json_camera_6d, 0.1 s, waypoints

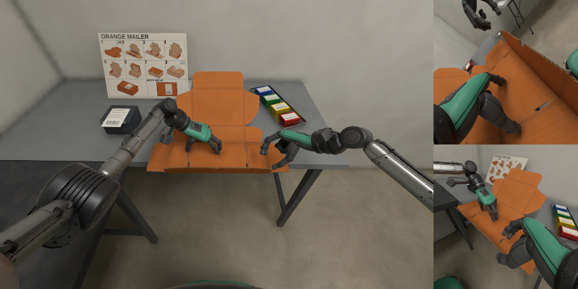R 163 42 577, -50 69 52, -40 -72 57, 42, tips 15 18 124, 23 75 125, 6 75 125, -10 41 66, -22 39 60. L -53 23 727, 3 61 79, -100 -2 6, 96, tips 15 12 122, 23 -106 124, 6 -106 125, -9 -40 66, -21 -39 59. Base. Head 2 46. Camera 1415, 0 -68 -74
{"right": {"position": [0.163, 0.042, 0.577], "rotation": [-0.767, -0.077, -0.637, -0.398, -0.721, 0.567], "gripper": 0.042, "thumb": [0.015, 0.018, 0.124], "index": [0.023, 0.075, 0.125], "middle": [0.006, 0.075, 0.125], "ring": [-0.010, 0.041, 0.066], "little": [-0.022, 0.039, 0.060]}, "left": {"position": [-0.053, 0.023, 0.727], "rotation": [-0.055, 0.793, -0.607, -0.998, -0.024, 0.060], "gripper": 0.096, "thumb": [0.015, 0.012, 0.122], "index": [0.023, -0.106, 0.124], "middle": [0.006, -0.106, 0.125], "ring": [-0.009, -0.040, 0.066], "little": [-0.021, -0.039, 0.059]}, "base": [0.000, 0.000, 0.000], "head": [0.029, 0.799]}

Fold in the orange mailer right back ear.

{"right": {"position": [0.194, 0.013, 0.620], "rotation": [-0.698, -0.291, -0.655, -0.304, -0.708, 0.638], "gripper": 0.041, "thumb": [0.015, 0.018, 0.124], "index": [0.023, 0.075, 0.125], "middle": [0.006, 0.075, 0.125], "ring": [-0.010, 0.041, 0.066], "little": [-0.021, 0.039, 0.060]}, "left": {"position": [-0.059, 0.036, 0.738], "rotation": [-0.057, 0.781, -0.622, -0.998, -0.045, 0.035], "gripper": 0.089, "thumb": [0.014, 0.007, 0.123], "index": [0.024, -0.107, 0.124], "middle": [0.007, -0.090, 0.128], "ring": [-0.010, -0.040, 0.066], "little": [-0.021, -0.039, 0.059]}, "base": [0.001, 0.000, 0.000], "head": [0.030, 0.800]}
